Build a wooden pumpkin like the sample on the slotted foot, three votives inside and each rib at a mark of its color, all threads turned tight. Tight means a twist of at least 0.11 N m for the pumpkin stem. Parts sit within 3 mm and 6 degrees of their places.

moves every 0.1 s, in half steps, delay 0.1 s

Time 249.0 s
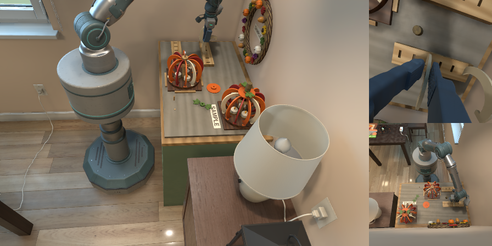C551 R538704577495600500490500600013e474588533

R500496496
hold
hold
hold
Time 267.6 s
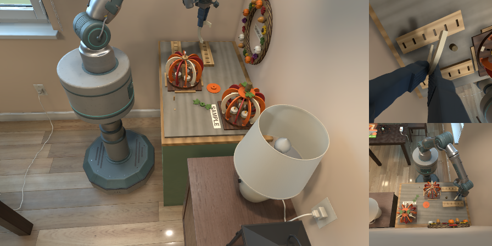C551 R528685581497600501438499422005e463577533

R464504379496602502500
R464510381496602500500
R464518383496602500500
R465526389498596500500
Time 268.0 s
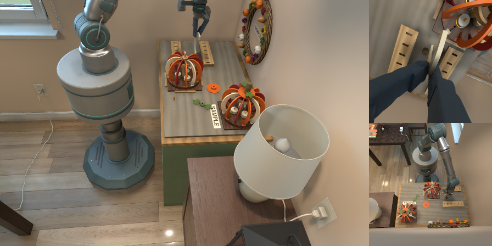C551 R520687556497600500401497487005e457565519

R468534399498586500500
R477540432498558498500
R488538465498530498500
R495524488498510500500
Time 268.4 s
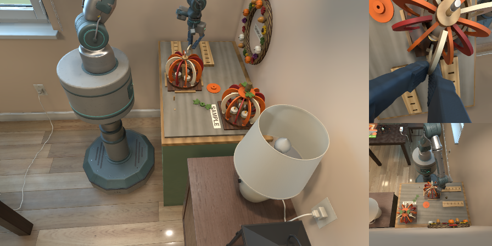C551 R515695538498600501408498540005e456562511

hold
hold
hold
R500498500
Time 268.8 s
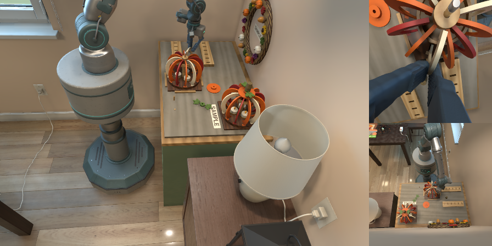C551 R515697537498600500409498542005e457563511

R502500502498500498500
R502504502
R500504502
R500506500
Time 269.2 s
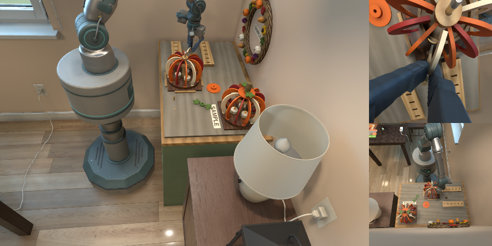C551 R515698538498600499409499542005e458563512

R500506498
R498508498
R498508498
R498508498
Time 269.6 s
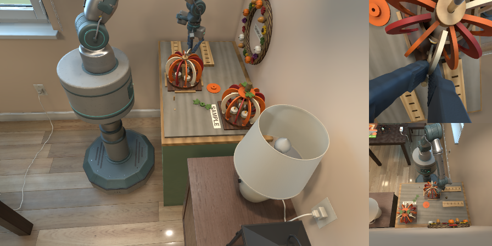C551 R516700538499600499409499542005e459564513

R498508498
R498508496
R498508498
R498504498
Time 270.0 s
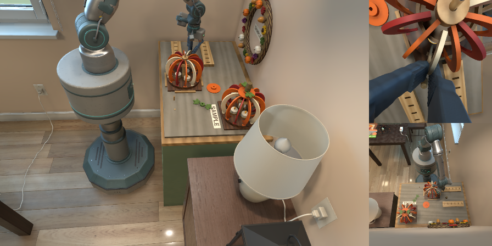C551 R516703538499600499409499542005e460565513

R498500498
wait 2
R498498498500500500510
R498498498500500500507
hold
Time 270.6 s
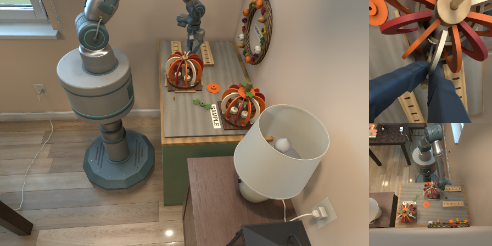C551 R516703538499600499409499542005e461566513

hold
hold
R496496500
R494480501
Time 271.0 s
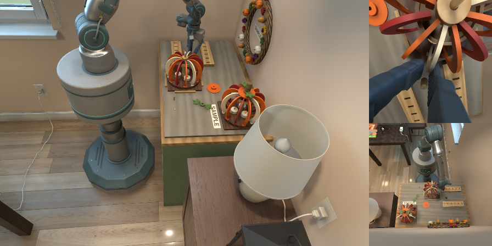C551 R516703538499600499409499542013e461566513

R494454499
R496432498
R498420498
R505430491500502500500
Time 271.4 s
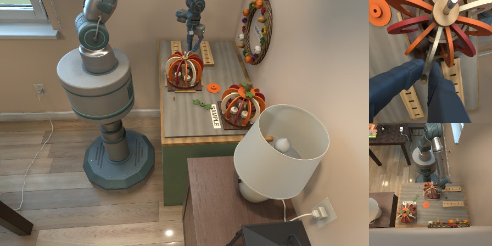C551 R515695538499600499409499542013e456562511

R518452480502508502500
R537480464504520504525
R559504444506534503500
R571524428506542503500
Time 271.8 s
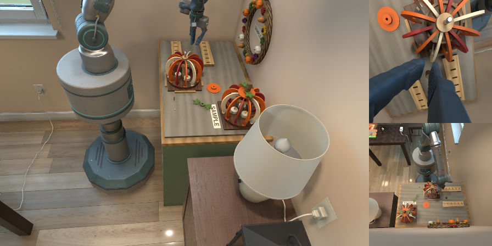C551 R519685535498600501412498548016e453559507

R575536424507542505500
R573546428507542505500
R569556431506540503500
R560568438504536504500
